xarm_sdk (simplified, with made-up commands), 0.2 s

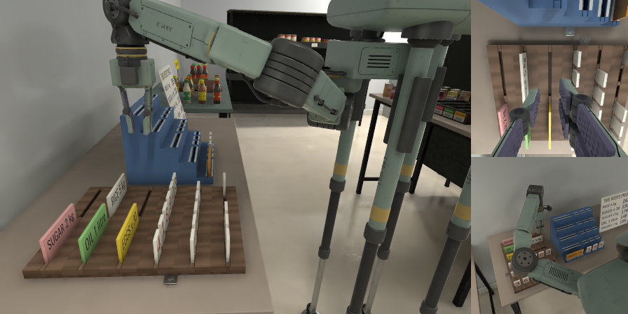R 721 106 196, -1 0 -100, -100 0 1, 24. Base. Camera 540 790 400, -6 -92 -38, -100 6 3
arm.set_servo_cartesian([720.8, 106.4, 195.9, 179.7, -0.3, -89.9])
arm.set_gripper_position(170)
base.move(0.0, 0.0, 0.0)

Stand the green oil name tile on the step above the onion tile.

arm.set_servo_cartesian([744.0, 160.6, 190.6, 180.0, 0.1, -89.8])
